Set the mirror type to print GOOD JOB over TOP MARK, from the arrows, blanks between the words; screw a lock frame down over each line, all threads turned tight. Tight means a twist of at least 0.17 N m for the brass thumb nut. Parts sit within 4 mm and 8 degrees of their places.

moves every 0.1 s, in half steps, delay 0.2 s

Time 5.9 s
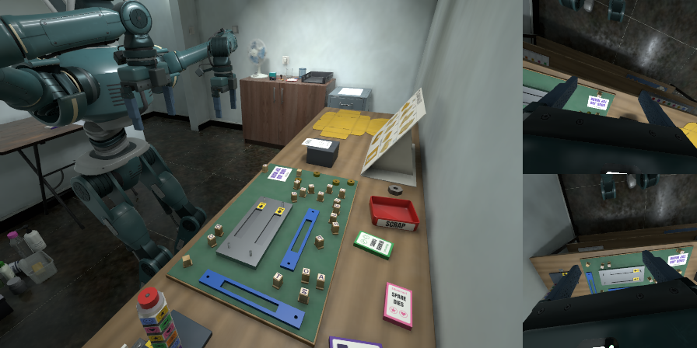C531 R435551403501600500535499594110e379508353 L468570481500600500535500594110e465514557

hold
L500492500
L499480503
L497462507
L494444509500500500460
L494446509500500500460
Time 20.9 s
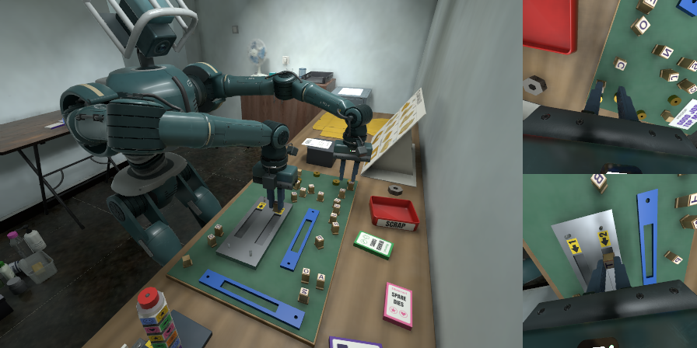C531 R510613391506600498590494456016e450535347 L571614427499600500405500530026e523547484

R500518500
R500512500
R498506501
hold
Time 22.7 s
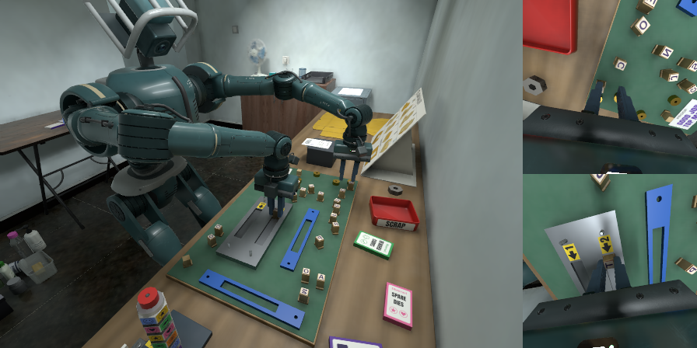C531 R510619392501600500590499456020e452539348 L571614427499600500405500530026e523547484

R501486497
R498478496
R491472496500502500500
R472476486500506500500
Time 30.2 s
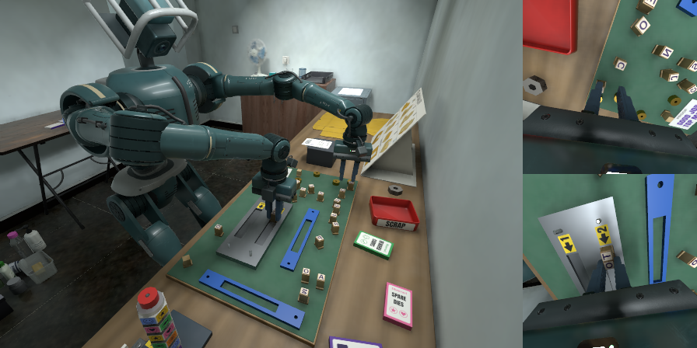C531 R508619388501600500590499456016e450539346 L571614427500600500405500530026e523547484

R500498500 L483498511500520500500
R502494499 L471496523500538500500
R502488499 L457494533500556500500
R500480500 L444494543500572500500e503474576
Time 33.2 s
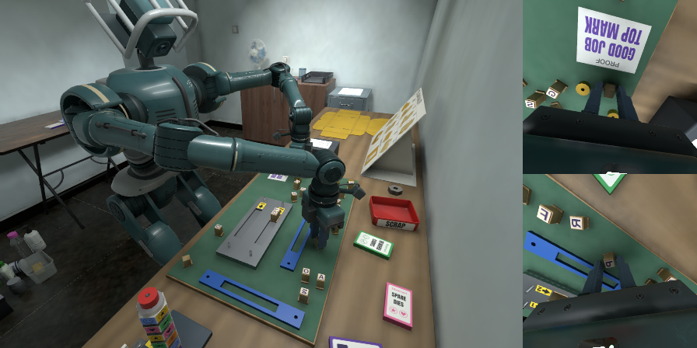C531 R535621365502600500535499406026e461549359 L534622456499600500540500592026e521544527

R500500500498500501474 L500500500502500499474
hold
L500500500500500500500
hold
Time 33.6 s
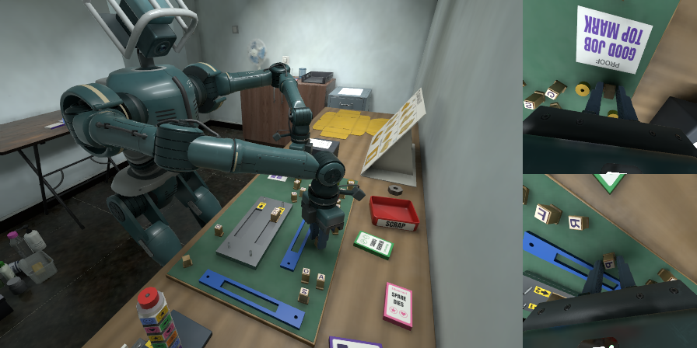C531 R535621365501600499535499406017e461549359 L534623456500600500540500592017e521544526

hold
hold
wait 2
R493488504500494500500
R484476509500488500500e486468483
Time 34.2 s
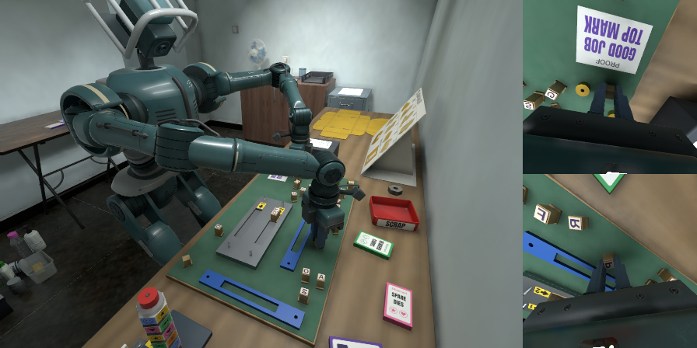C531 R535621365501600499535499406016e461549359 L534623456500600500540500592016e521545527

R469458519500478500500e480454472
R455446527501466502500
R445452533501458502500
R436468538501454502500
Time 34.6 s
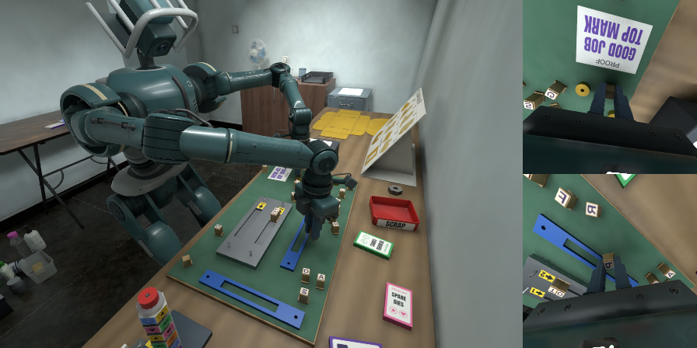C531 R528613369501600499551498414016e456540353 L534623456500600500540500592016e521544527

R435486540500452500500
R437496539500452500500
R441500535501456502500
R452502529501464502500
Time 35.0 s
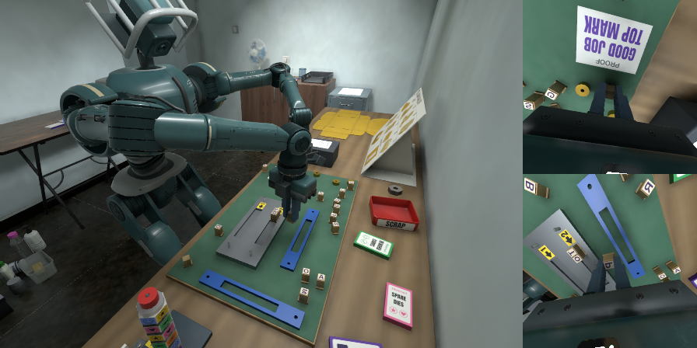C531 R515609378502600499578498438016e449534346 L534623456500600500540500592016e521544527

R466502521501474502500
R478500514501484502500
R489500506
hold
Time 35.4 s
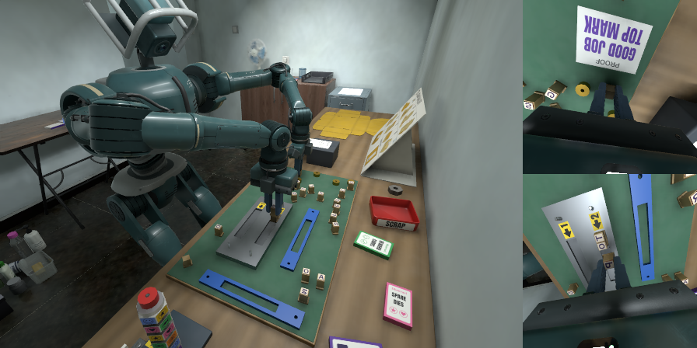C531 R506609383501600500589499455016e446533343 L534623456500600500540500592016e521544527

hold
hold
hold
R500506500498500496500
R500514500497500495500
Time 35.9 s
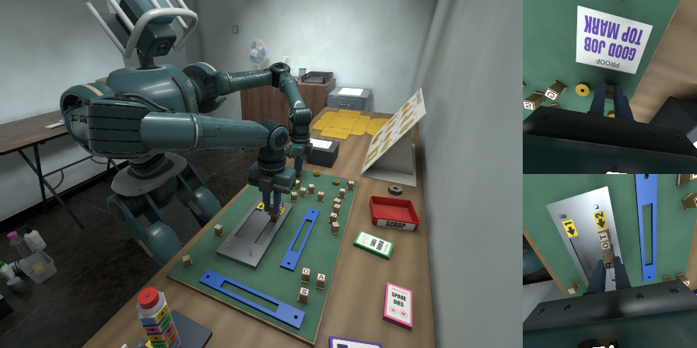C531 R506609383501600500590499455016e445533343 L534623456500600500540500592016e521544527

R500522500496500493500
R501528502498500492500
R501528502499500494500
R498524501498500496500
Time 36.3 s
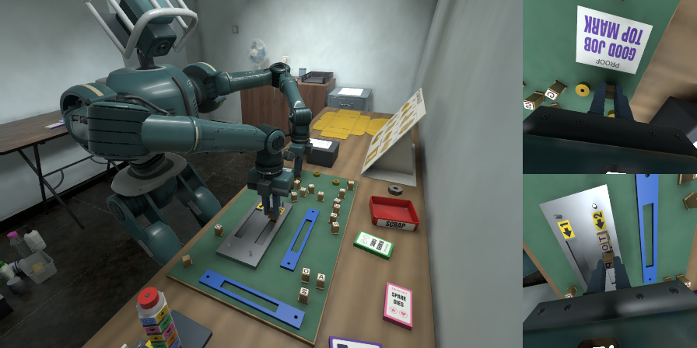C531 R506613383506600498589494456016e445535342 L534623456500600500540500592016e521544527

R499516503
R501512502
R500506500
R496504502
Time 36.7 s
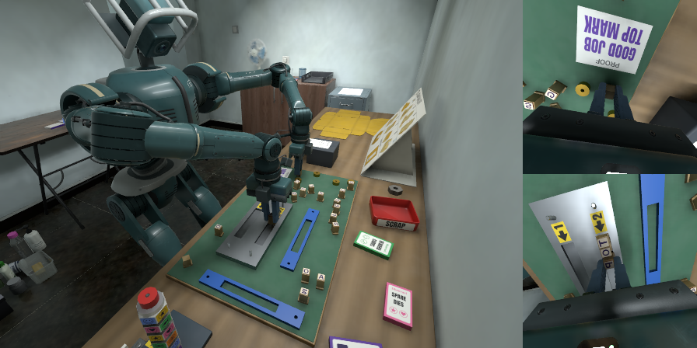C531 R506618384507600497589492456016e446537342 L534623456500600500540500592016e521544527

hold
R496504505
R500504504502500504500
R502504504504500507500
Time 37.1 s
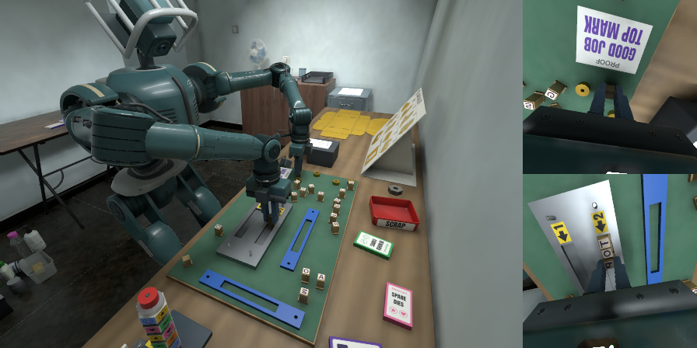C531 R506618384507600497589492456016e446537342 L534623456500600500540500592016e521544527

R501504502505500509500
R503504501504498507500
hold
R500502500501500502500
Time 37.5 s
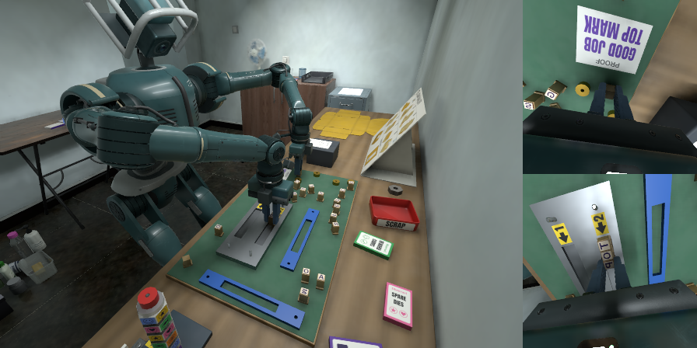C531 R506619384502600500590498456016e447538343 L534623456500600500540500592016e521544527

L502500499
hold
hold
hold
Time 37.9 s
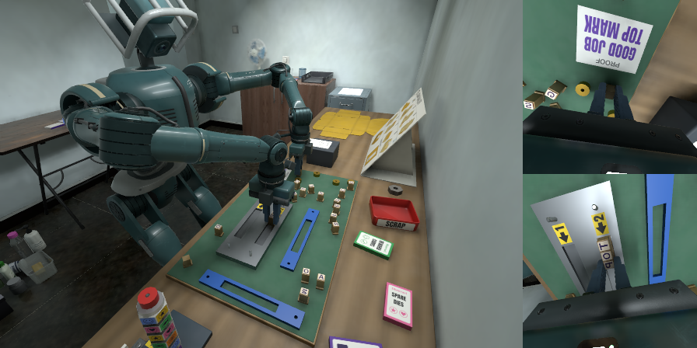C531 R506619384501600500590499456016e447539343 L534622456500600500540500592016e521544527

R500502500500500500510 L500490500
R500500500e502492504 L500476500
R500494500 L500458500
R502486499 L498446501
R501480497500502500500 L498454501
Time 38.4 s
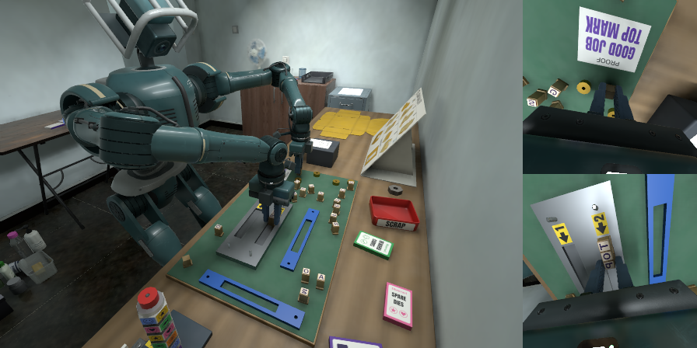C531 R506619384501600500590499456026e448537344 L534619456500600500540500592016e520542527

R502474495500508500500 L499470498
R505474488500522500500 L499486494501492502500
R506482478500538500500 L496496484500484500500
R509492463500558500500 L492500468500470500500e509488470
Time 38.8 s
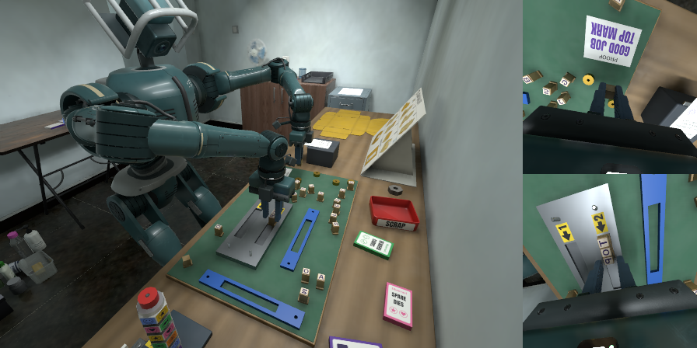C531 R506614384501600500587499452026e446535343 L534610456500600500539500592016e520540528

R511498450500578500500 L487500452500456500500
R515500444500588500500 L479500434500444500500
R516500443500592500500 L473500419500438500500
R516500443500594500500e496494497 L468500408500436500500
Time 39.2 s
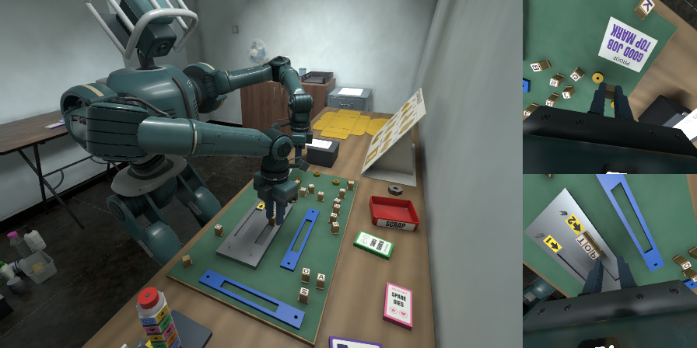C531 R509612375501600500554500416026e444535341 L531610448499600501513499599016e522538518

R515500441500596500500 L461500396499434498500
R515500441500594500500 L458500386499434498500
R515502441500596500500 L452500376498434501500
R518502442500596500500 L446500365498434501500
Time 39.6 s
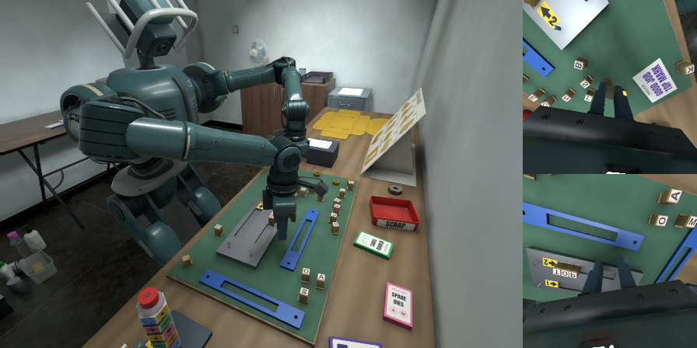C531 R512612362501600500485500401026e443534340 L523610426500600501464499593016e524537496

R516500443498594501500 L444500362499434498500e461500359
R516500443498594501500 L446502365499440498500
R515500441499594498500 L449500379499450498500
R516502443499594498500 L463500413497464499500
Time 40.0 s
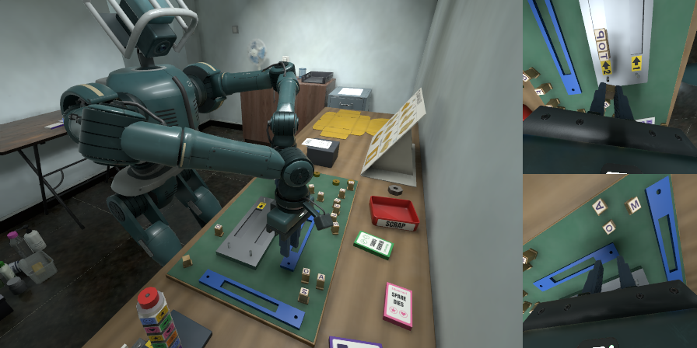C531 R516612348500600500422500437026e444536341 L511610397500600501424499565016e516538466

R516502443500592500500 L479500445497478499500
R514504451500582500500 L493500474
R513506457500570500500e517510514 L498500492500498500500
R509506470500550500500
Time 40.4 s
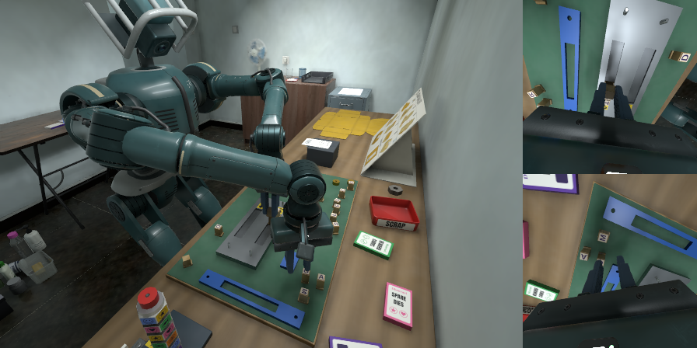C531 R519613336501600500400501503026e446538342 L503610380500600501411500545016e508541453

R505502484500530500500
R502502492500514500500
hold
hold
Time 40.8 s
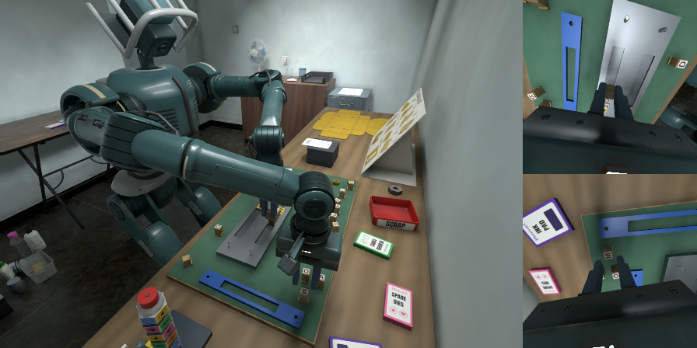C531 R520614330501600500407501536026e448540344 L503610379500600501411500545016e508541453

hold
hold
R500504500 L501506502499498498500
R500510500 L501514502497498495500
R500518500 L501524502496500493500
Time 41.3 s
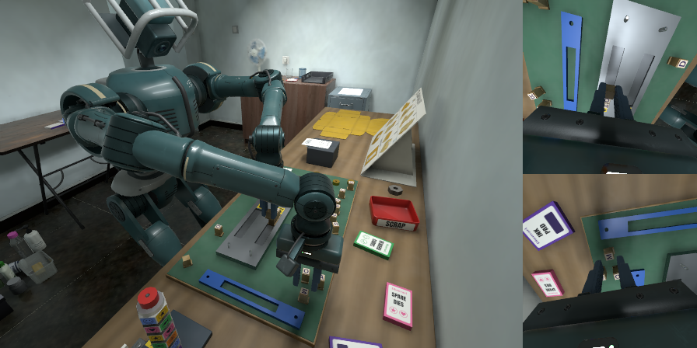C531 R521614330501600500407501536026e449540344 L503610379500600501411500545016e508541453

R500524500498500501500 L501528502496500493500
R500526500 L500526500497500495500
R500522500 L498524501498500496500
R499516498 L500518500
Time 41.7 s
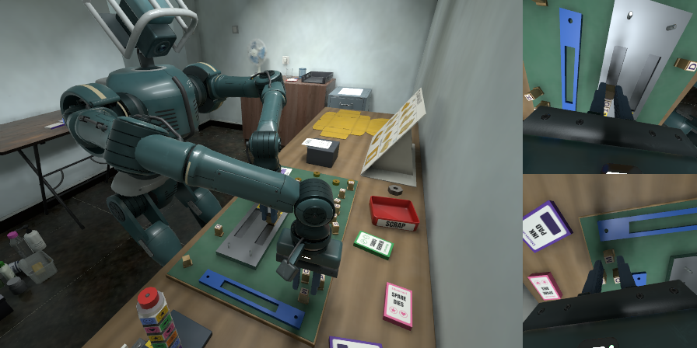C531 R520618330500600499407501536026e449543345 L504615380505600498410505544016e508542454

R500510500500500500474 L501512502
R500504500 L498506501
L496504502
L495504503
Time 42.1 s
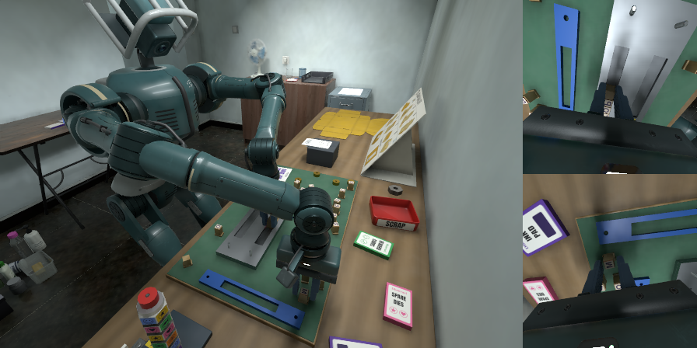C531 R520621330500600499407501536020e450544345 L504619380506600497411507544016e509543454

L496504505
L498506505503500505500
L502506504504500507500
L501506502505500509500
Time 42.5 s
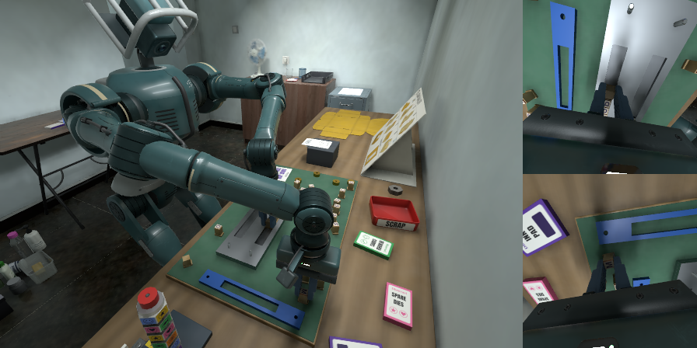C531 R520621330501600499407501536016e450544345 L503619381506600497411507544016e509544454

L503504501504500507500
L503502501503500505500
hold
hold
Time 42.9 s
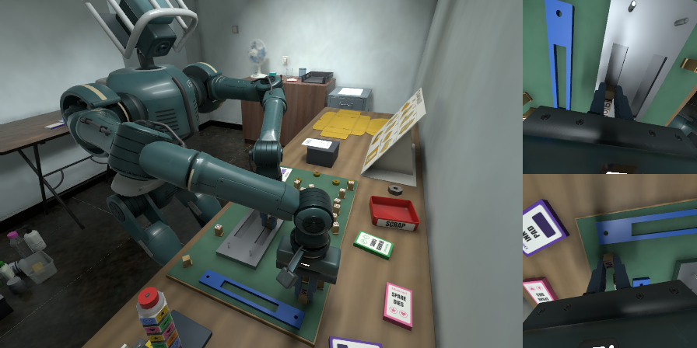C531 R520621329501600499407501536016e450544345 L503620381500600500410500544016e509546453

R498490505500488500500 L503502501501500497510
R496476514500474500500 L503500501
R491456525500454500500 L502492504500500500500
R485446536500434500500 L502486508500496500500
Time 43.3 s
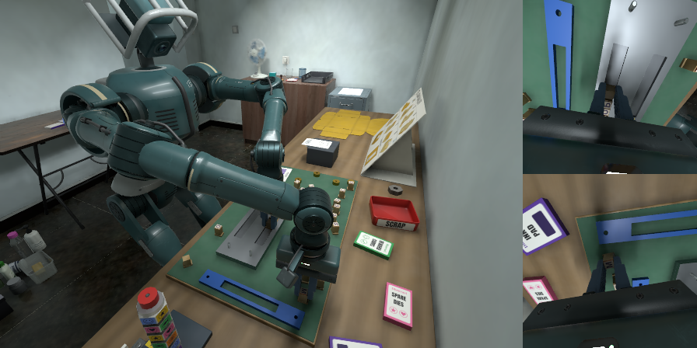C531 R520620330501600499405501530016e449542344 L504620381500600501410500544024e508546453

R481454545500418500500 L511476524500484500500
R480470550500406500500 L522470545500470500500
R479486553501402502500 L537472571500454500500
R479496553501402502500 L545480589500444500500
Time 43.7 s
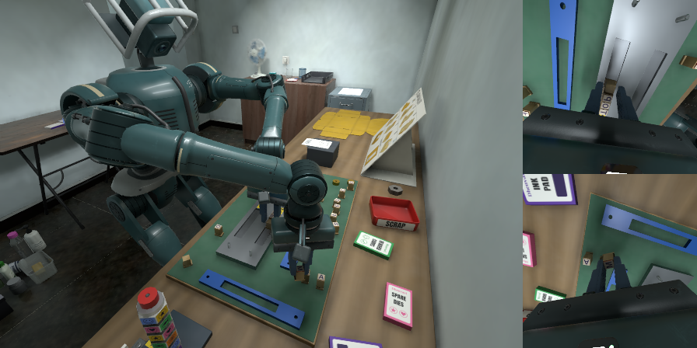C531 R517610339501600499403501476016e443534340 L506616385500600501407500536026e512542459

R479500553500400500500e489490492 L551490600500436500500e537468596
R480500550500400500500e490490494 L554496605500430500500e530472600
R480500550500402500500e493496495 L553500608501430502500e524480601
R481500552501402502500e494500497 L552504606501432502500
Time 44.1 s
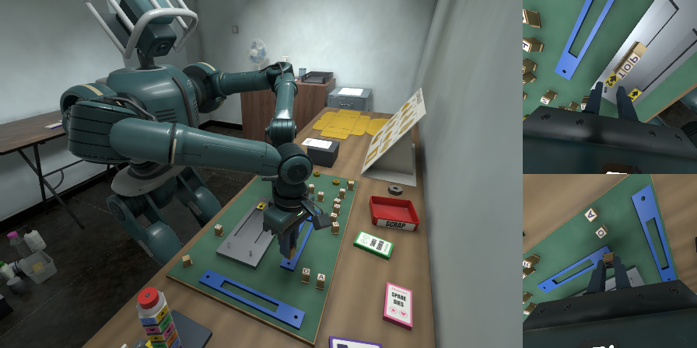C531 R512609351501600499446500416016e440532339 L516613405500600500400500492026e521535479

R479500553501400502500e496500497 L548506595500438500500
R479500553500400500500e496500497 L539506579500448500500
R480502550502402499500e499502498 L527506553501464502500
R480502550502404499500 L517504532500478500500
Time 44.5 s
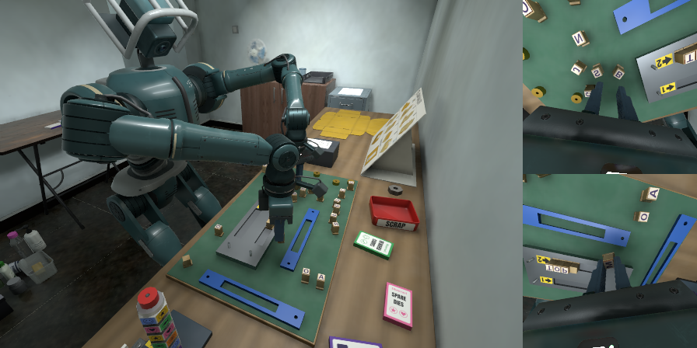C531 R508609362501600499519499402016e439532338 L527614426500600500416500446026e523533499

R482502546500412500500 L508502514502490499500
R485502538500424500500
R490500528501446502500
R493500516501468502500
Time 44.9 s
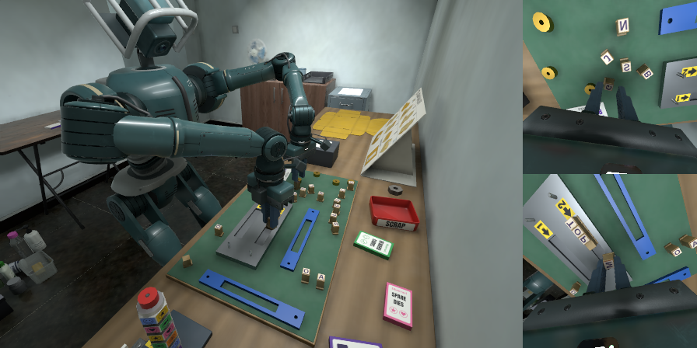C531 R504609373502600500578499438016e440533338 L530614433499600500425500434026e523533503

R496500509500486500500
hold
R500500500500500500500
hold
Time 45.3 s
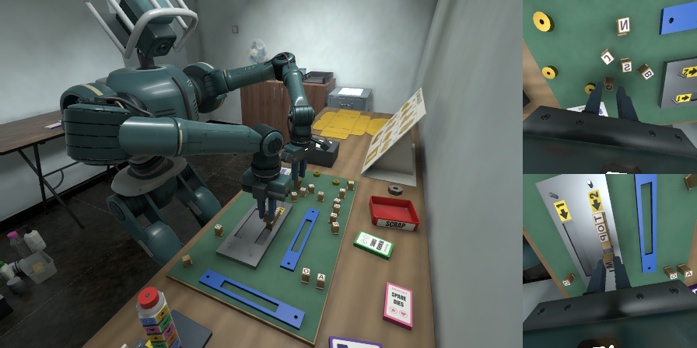C531 R503609376501600500590499456016e440534338 L530614433500600501425500434026e523533503

hold
R499506498498500496500 L500504500
R498514496497500495500 L501510502
R499522498496500493500 L501518502
R500528500496500493500 L500524500
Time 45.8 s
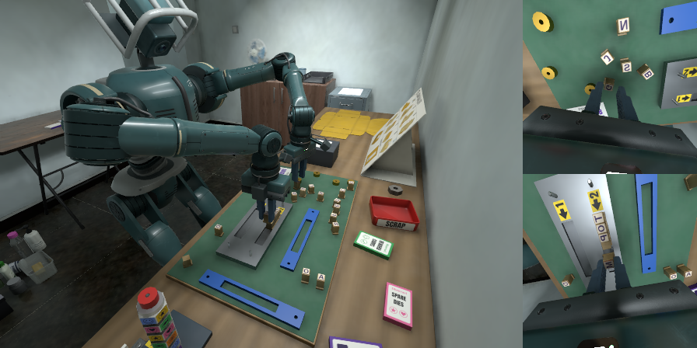C531 R502610376503600499590497456016e439534338 L530615433500600501425500434026e524534503

R499528503497500495500 L500526500
R501524502 L500524500
R501518502 L500516500
R500512500e500500500 L500510500500500500474
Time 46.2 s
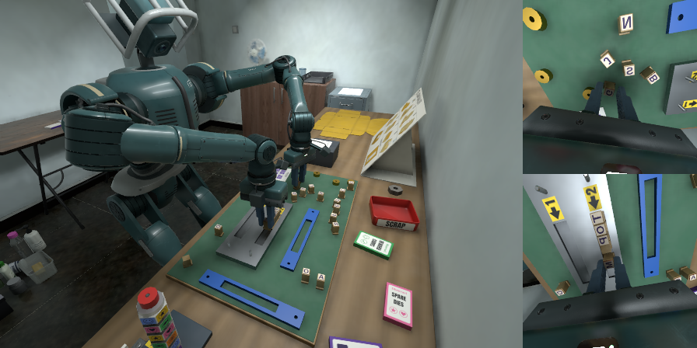C531 R502616376507600497590493456016e440536338 L530620433500600501425500434026e524536502

R498506501e501496502
R496504502
R495504503500500500500
R496504505
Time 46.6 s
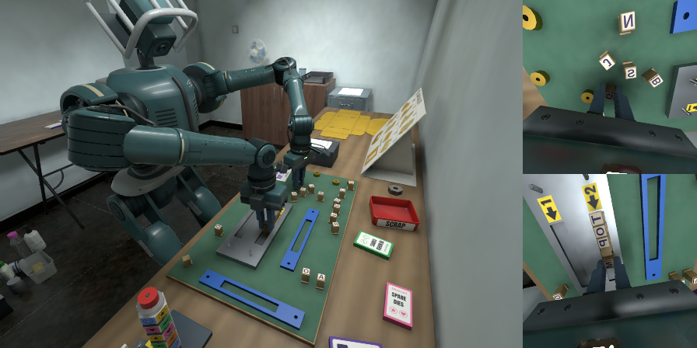C531 R502618376507600497589492456016e440536338 L530622433500600501425500434016e524537501

R500504504502500504500
R500504504504500507500
R502504504505500509500
R501504502505500509500
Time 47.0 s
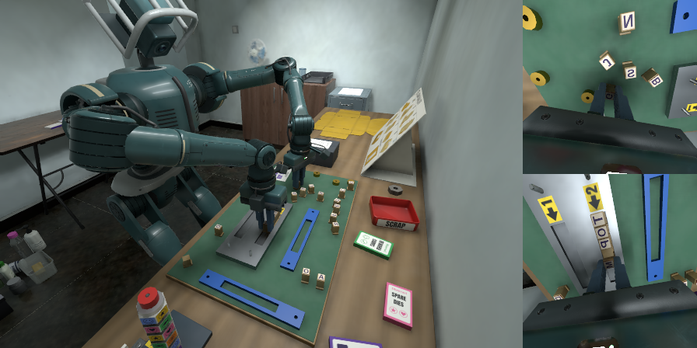C531 R502619377505600498590494456016e441537338 L530622433500600501425500434016e524537501

hold
R500502500
hold
hold
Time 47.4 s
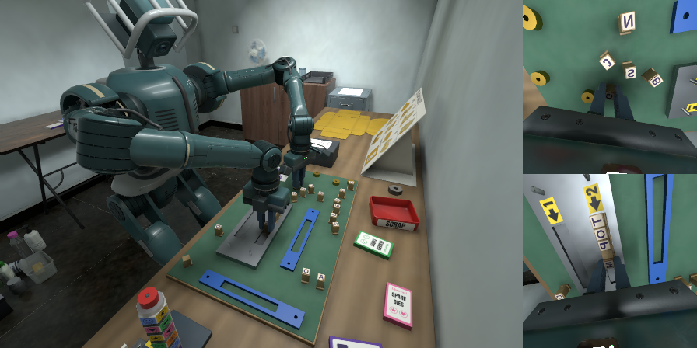C531 R502619377501600500590499456016e442538339 L530622433500600501425500434016e524537501

R500502500500500500510 L500490500
R500500500 L500478500
R500494500 L500462500
R500488500 L499450498
R500478500 L493452492500506500500
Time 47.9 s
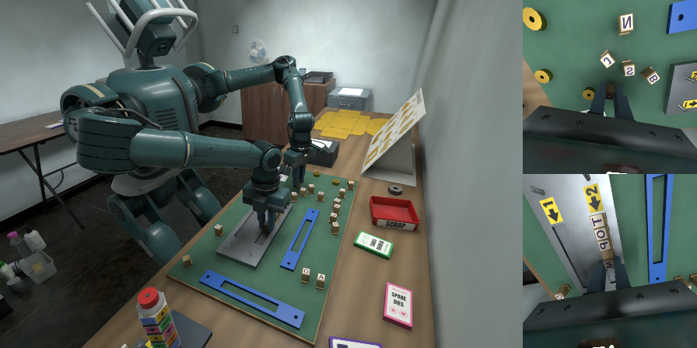C531 R502619377501600500590499456016e442538339 L530617433500600501425500434016e524535503

R502472499 L485466485500516500500
R507476492500508500500 L468482467500532500500
R514482481500520500500 L449494448500548500500e498492451
R526492460500540500500 L433502432500564500500
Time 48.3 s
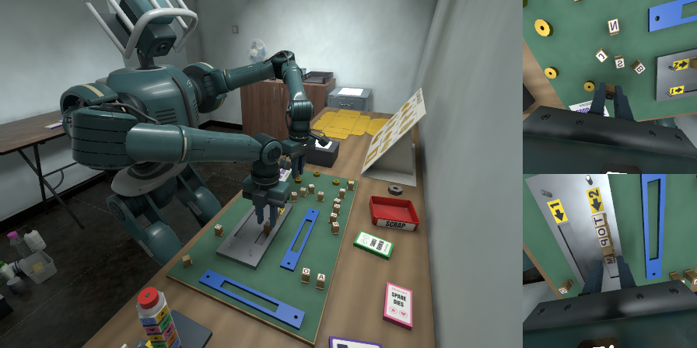C531 R503614376502600500589499454026e441535339 L527609429500600500417500445016e523532501

R541498441500562500500 L423502419500576500500
R552502425501578502500 L419502415500578500500
R560500414500590500500 L419500415500578500500
R563502411500596500500 L426500424498572501500
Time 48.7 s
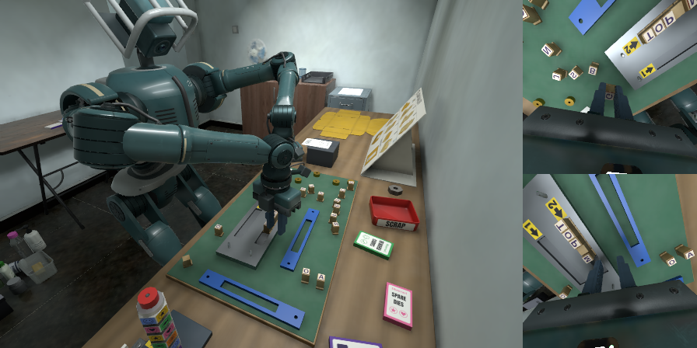C531 R511612364501600500560500420026e443537340 L510609412500600501400500496016e521532483

R563504411500594500500 L437500436498560501500
R557504421499584498500 L458502457500540500500
R547506433497572499500 L476502472500524500500
R534506454497550499500 L489500488498512501500
